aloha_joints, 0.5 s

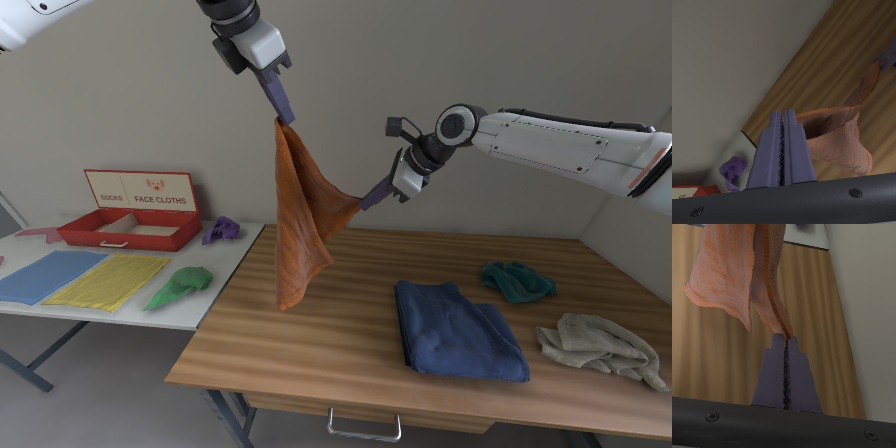R joints 107 24 -98 69 111 -54 -38, 661 -20 1135, 40 53 -75, 91 -26 31, 3. L joints 125 26 -90 66 92 -82 -5, 647 152 1332, 64 -12 -76, -59 -71 -39, 2. Torso joints 394. Base. Head 5 32. Camera 159 8 1385, 84 8 -53, 9 -100 0
[2.188, 0.454, -1.562, 1.149, 1.601, -1.438, -0.093, 0.02, 1.860, 0.423, -1.705, 1.203, 1.940, -0.937, -0.667, 0.02, 0.394, 0.000, 0.000, 0.000, 0.089, 0.558]

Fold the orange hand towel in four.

[2.183, 0.436, -1.569, 1.139, 1.602, -1.492, -0.397, 0.00, 2.062, 0.398, -1.784, 1.230, 1.868, -1.120, -0.638, 0.00, 0.394, 0.000, 0.000, 0.000, 0.089, 0.559]
